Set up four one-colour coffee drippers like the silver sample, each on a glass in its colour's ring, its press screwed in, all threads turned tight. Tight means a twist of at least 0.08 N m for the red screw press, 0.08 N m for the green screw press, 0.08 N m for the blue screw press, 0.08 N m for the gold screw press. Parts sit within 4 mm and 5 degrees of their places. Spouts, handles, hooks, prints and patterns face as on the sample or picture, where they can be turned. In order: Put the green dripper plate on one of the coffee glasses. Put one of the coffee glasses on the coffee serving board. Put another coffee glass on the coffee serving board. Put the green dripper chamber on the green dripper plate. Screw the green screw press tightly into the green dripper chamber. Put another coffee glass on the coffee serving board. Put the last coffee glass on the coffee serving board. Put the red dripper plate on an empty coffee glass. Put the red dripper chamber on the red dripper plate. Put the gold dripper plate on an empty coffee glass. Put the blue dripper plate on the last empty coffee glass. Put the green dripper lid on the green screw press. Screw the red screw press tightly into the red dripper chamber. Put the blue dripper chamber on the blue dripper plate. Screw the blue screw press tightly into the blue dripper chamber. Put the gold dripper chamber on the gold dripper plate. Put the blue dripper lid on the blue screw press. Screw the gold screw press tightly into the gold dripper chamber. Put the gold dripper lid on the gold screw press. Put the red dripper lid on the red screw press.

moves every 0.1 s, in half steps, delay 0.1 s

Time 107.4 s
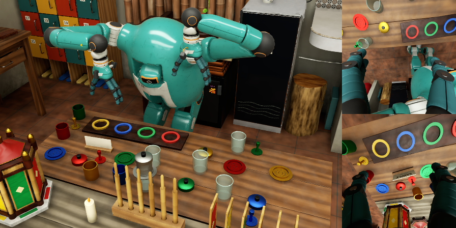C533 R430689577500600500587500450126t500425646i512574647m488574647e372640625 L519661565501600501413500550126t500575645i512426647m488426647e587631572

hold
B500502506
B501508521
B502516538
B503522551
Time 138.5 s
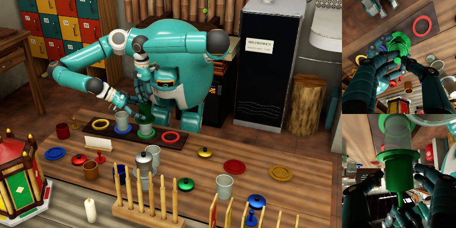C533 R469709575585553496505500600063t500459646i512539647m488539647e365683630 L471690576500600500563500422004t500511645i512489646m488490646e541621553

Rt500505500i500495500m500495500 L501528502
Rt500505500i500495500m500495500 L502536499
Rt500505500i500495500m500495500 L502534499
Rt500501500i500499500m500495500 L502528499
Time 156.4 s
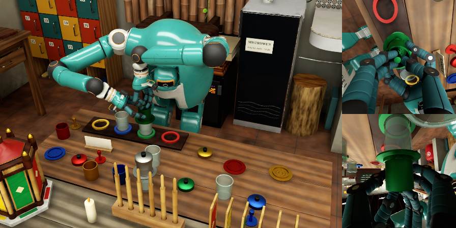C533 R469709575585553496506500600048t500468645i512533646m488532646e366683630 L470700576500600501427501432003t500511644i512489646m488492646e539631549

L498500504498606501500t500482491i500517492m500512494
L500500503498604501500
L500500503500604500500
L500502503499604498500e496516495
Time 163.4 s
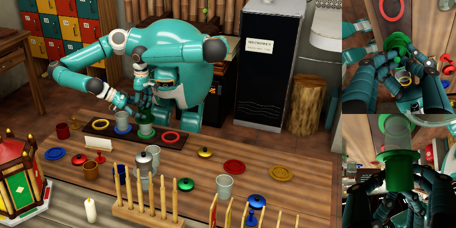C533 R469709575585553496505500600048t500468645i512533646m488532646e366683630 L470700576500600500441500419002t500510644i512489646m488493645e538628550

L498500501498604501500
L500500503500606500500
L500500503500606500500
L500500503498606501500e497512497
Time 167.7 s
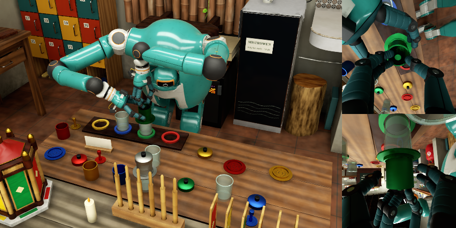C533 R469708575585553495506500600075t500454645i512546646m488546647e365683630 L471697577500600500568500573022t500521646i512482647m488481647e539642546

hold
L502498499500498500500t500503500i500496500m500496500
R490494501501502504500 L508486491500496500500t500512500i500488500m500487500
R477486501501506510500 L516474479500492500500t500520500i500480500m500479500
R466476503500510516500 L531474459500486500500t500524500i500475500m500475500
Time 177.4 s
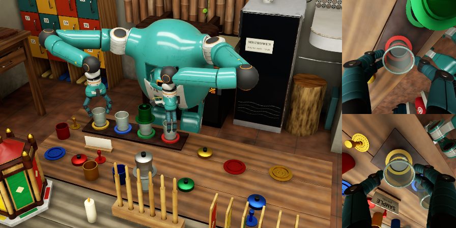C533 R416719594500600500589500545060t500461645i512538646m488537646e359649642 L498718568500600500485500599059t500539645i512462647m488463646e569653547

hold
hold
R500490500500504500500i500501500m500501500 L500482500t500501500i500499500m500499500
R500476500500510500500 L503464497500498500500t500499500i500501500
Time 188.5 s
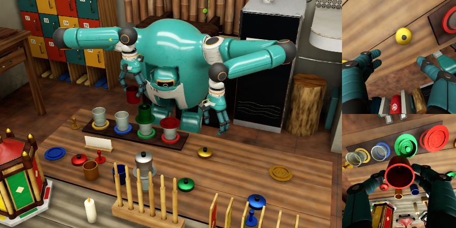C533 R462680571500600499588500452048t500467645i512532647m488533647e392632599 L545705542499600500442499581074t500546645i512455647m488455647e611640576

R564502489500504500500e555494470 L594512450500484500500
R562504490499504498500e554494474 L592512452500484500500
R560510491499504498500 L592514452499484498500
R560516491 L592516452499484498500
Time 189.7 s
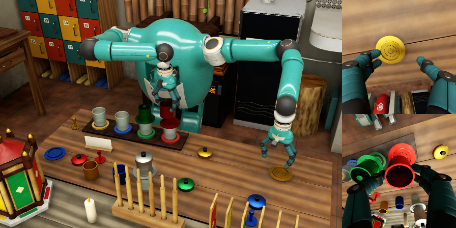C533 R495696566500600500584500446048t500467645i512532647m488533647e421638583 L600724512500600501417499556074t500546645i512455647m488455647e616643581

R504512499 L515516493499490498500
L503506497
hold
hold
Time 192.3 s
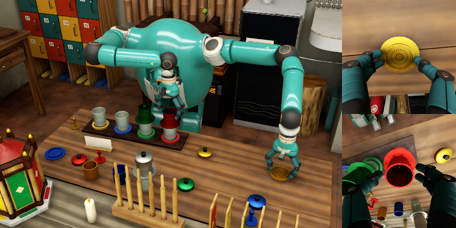C533 R497704567500600500583500445072t500455646i512544647m488543647e424642582 L604735511500600500413500550064t500540645i512459647m488460647e615647579

R502490499500502500500 L498494501
R502476499 L498478501
R497460500500502500500 L493454504498498501500
R493452501500504500500 L481436511
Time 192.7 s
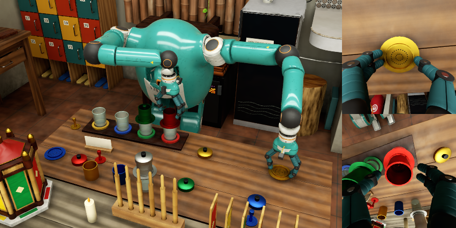C533 R498702567500600500583500444075t500454646i512545647m488545647e424641583 L604733511500600500413500550064t500540646i512459647m488460647e615647579

R476454496500504500500 L455428521500496500500
R457462492500504500500 L433430532
R443474490500504500500 L421434537500496500500
R437484490501504502500e446490519 L418438539500494500500e502488509
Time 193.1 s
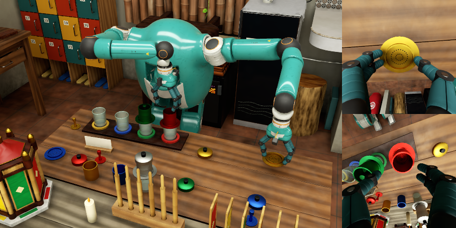C533 R493692566500600499581500442075t500454646i512545647m488545647e419636585 L595719515500600500412500548064t500540646i512459647m488460647e617641584

R434490490501504502500e444492520 L414448543e499490508
R433494488500504500500e444498520 L411460546501496502500e497492500
R433498488500504500500 L406464544501496502500e494494492
R433504488 L405468545501496502500
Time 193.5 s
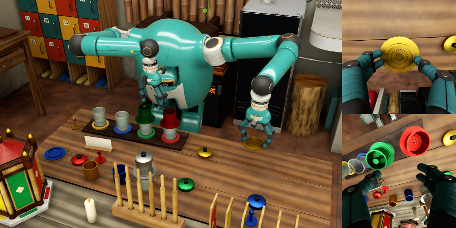C533 R478689564500600500580500439075t500454646i512545647m488545647e407635589 L576707525500600499410500545063t500540646i512459647m488460647e617638587

R434508487500504500500 L405468545501496502500
R436510488500504500500 L406468547
R436514488500504500500 L406468547501496502500
R434514490501504502500 L406468547
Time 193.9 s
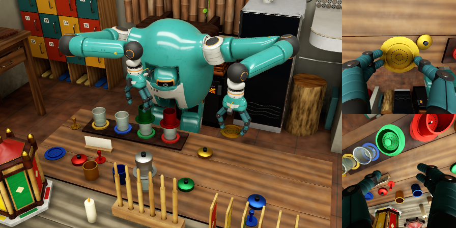C533 R464691561500600500578500437075t500454646i512545647m488545647e396637594 L556700535500600499409500542063t500540646i512459647m488460647e614638581

R434516490501504502500 L403470547503496500500e458500446
R436516488500504500500 L403470547503496500500e450496443
R434516487500504500500 L405470545501496502500e441496442
R436516488498504501500 L406470547501496502500e434492443
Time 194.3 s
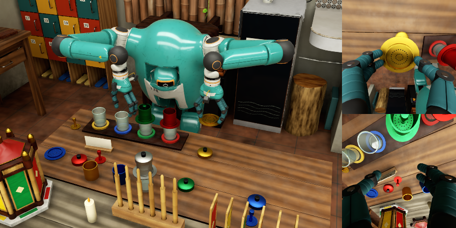C533 R449694559500600500576500435075t500454646i512545647m488545647e386640600 L535693545500600500408500540063t500540646i512459647m488460647e605638570

R436518488498504501500 L405474548501496502500
R436518488500504500500 L402478548500496500500
R436518488500504500500 L402488548500496500500
R436518488500504500500e475504529 L402492548501496502500e402488457
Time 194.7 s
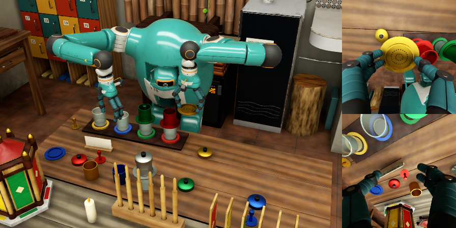C533 R435698556500600500574500433075t500454646i512545647m488545647e379643606 L514687555500600500407500537063t500540646i512459647m488460647e588637557

R437518487500504500500 L402496548501496502500e398484465
R439518489500504500500 L400496549501494502500
R436520488500504500500 L400498549
R436522488 L402500548500496500500
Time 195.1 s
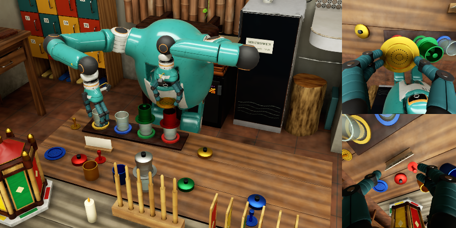C533 R421702553500600500572500431075t500454646i512545647m488545647e374644612 L493686566500600500406500534063t500540646i512459647m488460647e565634549

R439520489498504501500 L402502548500496500500
R439520489 L403502549501496502500e390488508
R437522490500504500500 L403504549501496502500
R436524488500504500500 L402506548
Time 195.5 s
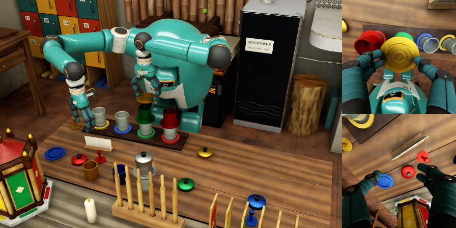C533 R407707551500600500570500429075t500454646i512545647m488545647e370647617 L471686577500600500405500531063t500540646i512459647m488460647e540632548

R439528489500504500500 L402516548500496503500
R441530489500504500500 L406526547
R444534489500504500500 L409536544500496500500
R447538489498504501500 L411542543500496500500
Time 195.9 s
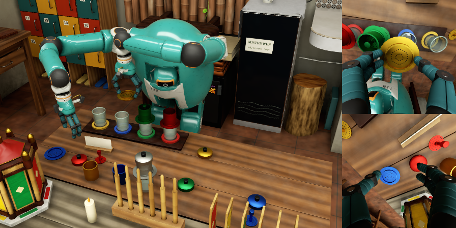C533 R393713549500600500568500427075t500454646i512545647m488545647e368650620 L450690587500600500404500528063t500540646i512459647m488460647e517633554

R447542489498504501500e497512503 L412544544501496502500
R450542490500504500500 L412544544500496503500
R454538492500504500500 L421542540498496501500
R461536494498504501500 L432538533498496501500
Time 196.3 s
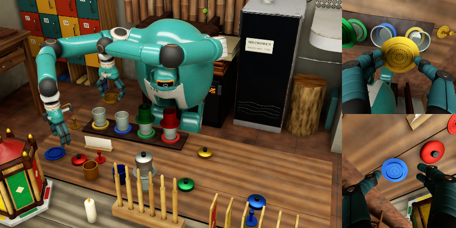C533 R382722547500600500566500425075t500454646i512545647m488545647e367653620 L430699597500600500403500525063t500540646i512459647m488460647e498638565

R471528493498504501500 L448534525500496503500
R482522494500504500500 L466530515501496502500
R492512496 L484518506
hold
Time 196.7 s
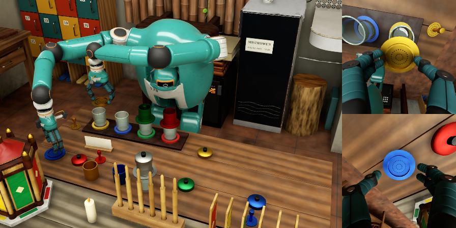C533 R375728545500600500563500423075t500454646i512545647m488545647e367657619 L419707602500600500402500522063t500540646i512459647m488460647e487643574

L500498500498500501500
hold
L500500497
R498508501 L497506481
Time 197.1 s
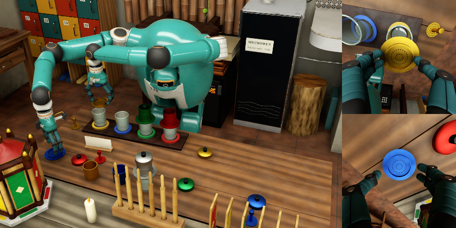C533 R375729545500600500563500423075t500454646i512545647m488545647e367657619 L418707603500600500402500522063t500540646i512459647m488460647e487644574

R500518500 L495512465
R500528500 L493512464
R500530500 L494512471
R500524500 L496510483
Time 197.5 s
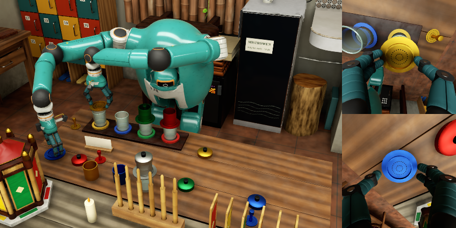C533 R375732545500600500563500423075t500454646i512545647m488545647e368659619 L417709597500600500402500522063t500540646i512459647m488460647e488645573

R500518500 L499510493
L499510498
L500510500
R500502500 L500508500
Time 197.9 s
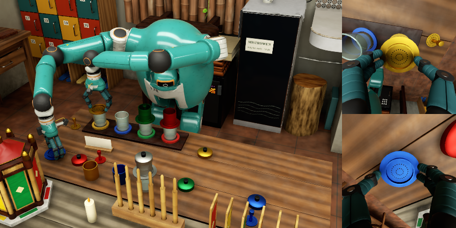C533 R374736545500600500563500423075t500454646i512545647m488545647e368661619 L416712595500600500402500522063t500540646i512459647m488460647e488647573

L500506500
Ri500499499
Rm500500499
hold
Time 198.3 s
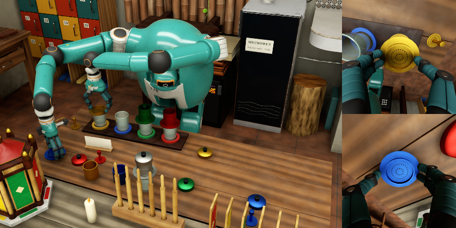C533 R375736545500600500563500423074t500454646i512545646m488545646e368661619 L416713595500600500402500522063t500540646i512459647m488460647e488648572

hold
R500502500t500504499i500495500m500495500 L500500500t500486498
Rt500512500i500487501m500487501 L500498500t500491498i500507499m500507499
L500496500t500501500i500500499m500499500
Rt500512500i500493500m500493500 Lt500507500i500495500m500494500
Rt500503500i500498500m500498500 Lt500508500i500494500m500493500
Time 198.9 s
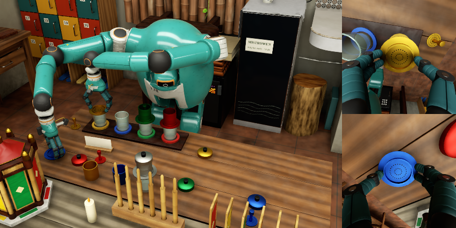C533 R375736545500600500563500423064t500459646i512539647m488539647e368661619 L417712595500600500402500522064t500540645i512459646m488460647e488647572

Rt500508499i500494499m500494499 Lt500507500
Rt500513498i500490499m500490499
Rt500515497i500489498m500489498
R498502501 L499496498t500495500i500504500m500504500
R498492501 L500480497t500487500i500512500m500512500
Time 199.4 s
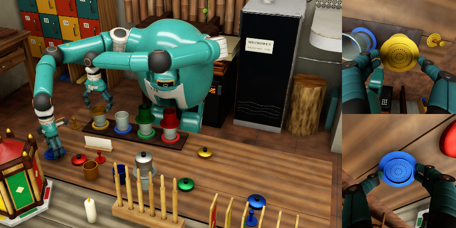C533 R375736545500600500563500423064t500459646i512540647m488540647e368661619 L417712595500600500402500522078t500548645i512453647m488453647e488647572

R500480500t500514498 L506464492500498500500i500512500m500512500
R503464500 L526464475500496500500t500489500i500512500m500512500
R505456503 L547470453500494500500t500493500
R516450510e495468512 L563480435500494500500i500503500m500503500
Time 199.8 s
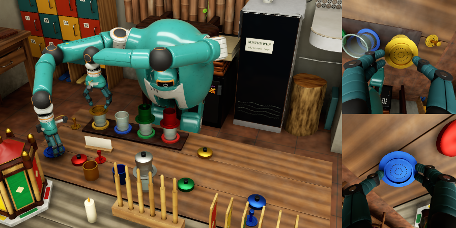C533 R375732546500600500563500423064t500460646i512540647m488540647e367659619 L419706592499600500402500520054t500536646i512465647m488465647e490644570

R528448515 L572488424500494500500t500497500i500503500m500503500
R536450522 L577492420500494500500i500502500e582486445
R540454524 L578492419500494497500t500493498i500506499m500506499
R542454525 L576492419500494497500t500499500i500501500m500501500
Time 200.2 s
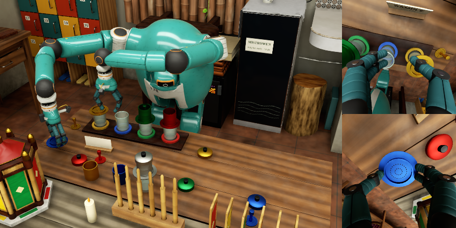C533 R380721549500600500563500423064t500460646i512540647m488540647e366652622 L434703576499600500401499516045t500531646i512469647m488469647e506641558

R545458525 L576496419500494500500t500494499i500504499m500504499
R546462527 L577500420500494500500t500501500i500501500m500501500
R550466529 L577502420500494500500t500496500i500503500m500503500
R551472530 L577506420499494498500t500502501i500500501m500500501
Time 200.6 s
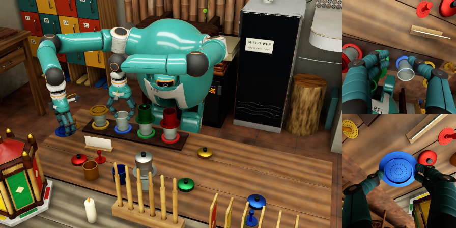C533 R390711554500600499563500422064t500460646i512540647m488540647e365648625 L451702559499600500401499511036t500526645i512473646m488473646e525640549

R554476531 L577506420499494498500
R555482532 L576508419
R555484532 L576510419500494500500
R557484531e503486495 L577512420500494500500
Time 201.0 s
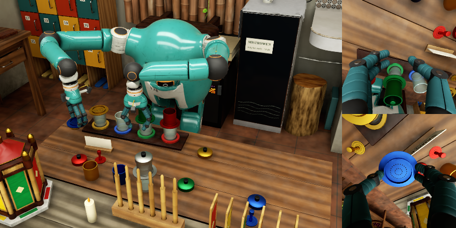C533 R402706561500600500563500422064t500460646i512540647m488540647e365645627 L467704541499600500400499507038t500528646i512473647m488473647e542642546

R557486531500500500500e509484492 L577512420500494500500
R557490531 L576512419499494498500
R557494534 L575516422499494498500e547508503
R557494531 L575512422500494500500e544502505
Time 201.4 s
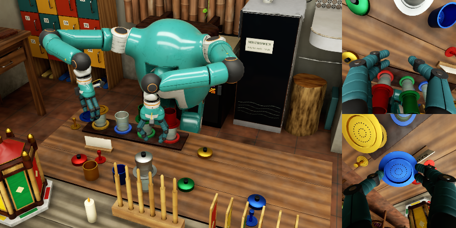C533 R414703568500600500563500422064t500460646i512540647m488540647e366643626 L484706524500600500400500503038t500528646i512472647m488473647e556645545

R558502532 L577518423500494500500
R558508532 L574526423500494500500
R555510532 L569538427499494498500
R549516527 L554552442499494498500
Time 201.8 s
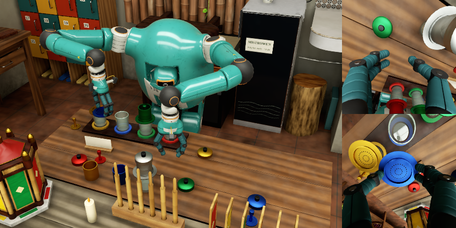C533 R427703575500600499563500422064t500460646i512540647m488540647e368642622 L501710507499600500400499498038t500528646i512473647m488473647e564647546

R539520522 L538562458499494498500
R527524517 L525556471498494501500
R516522510 L519542482498494501500
R508514504 L509522490
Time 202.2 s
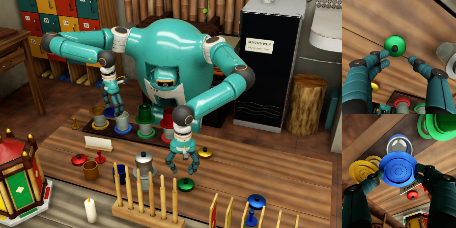C533 R436707580500600499563500422064t500460646i512540647m488540647e370644617 L510722497500600500400500494038t500528646i512473647m488473647e566654546

hold
hold
hold
hold
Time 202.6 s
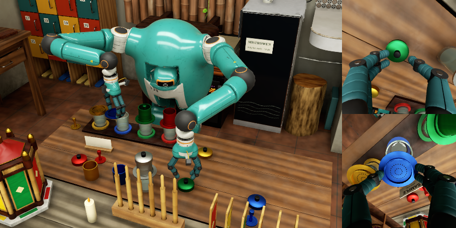C533 R437709580500600500563500422064t500460646i512540647m488540647e371645616 L511725495499600500400499492038t500528646i512473647m488473647e566655546

R513502510 L501506502t500495500i500505500m500505500
R529504520501500502500 L504514502502500499500i500506500m500506500
R531506521 L503522500t500495500i500506500m500506500
R523510515 L500524500t500495500i500506500m500506500
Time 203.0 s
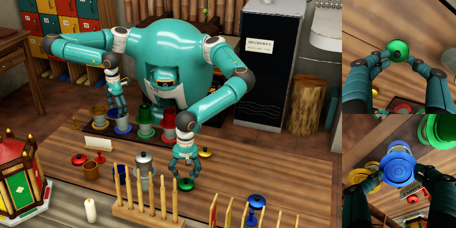C533 R440709582500600500563500422064t500460646i512540647m488540647e372645614 L512727496500600500400500492032t500525646i512476647m488476647e566656546

R513512510 L500520500t500495500i500506500m500506500
R507510505 L500514500t500495500i500506500m500506500
R501508502 Lt500495500i500506500m500506500
R500508500 L500502500t500495500i500506500m500506500
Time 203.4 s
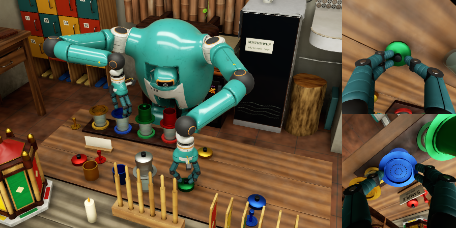C533 R443711585499600500563501422064t500460646i512540647m488540647e374646612 L512731496500600500400500492019t500519646i512483647m488483647e565658545

R500508500 Lt500495500i500506500m500506500
R500506500 Lt500495500i500506500m500506500
R500504500 Lt500499499i500502499m500502499
Lt500494498i500504498m500505498
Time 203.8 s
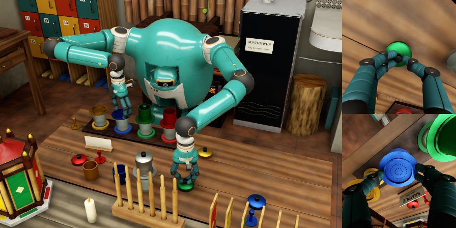C533 R443713585499600500563501422064t500460646i512540647m488540647e374647611 L512731496500600500400500492009t500515646i512488647m488488648e565658545

Lt500489495i500507496m500508496
Lt500486494i500510496m500511495
Li500509496
R500500500t500509499i500493499m500493499 Li500509496
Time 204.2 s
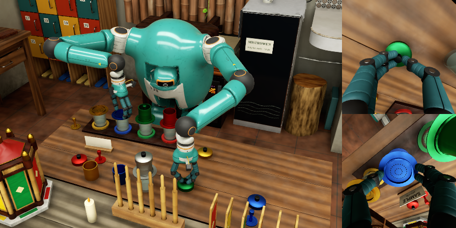C533 R443713585499600500563501422064t500459646i512540647m488540647e374647611 L512731496500600500400500492007t500513645i512490646m488489647e565658545

R500498500t500499500i500501500m500501500
R500496500t500493500i500506500m500506500
Rt500492500i500507500m500507500
hold
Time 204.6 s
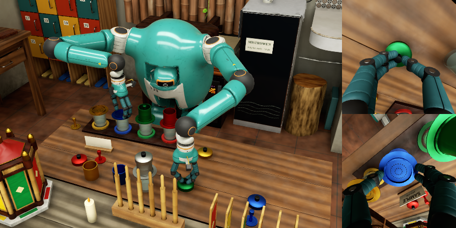C533 R443713585499600500563501422066t500458646i512541647m488541647e374647611 L512731496500600500400500492006t500513645i512490646m488489647e565658545

hold
Rt500499500m500501500
hold
R500498500t500505500i500496500m500496500 L500496500
R500486500500494500500t500512500i500488500m500488500 L500480500
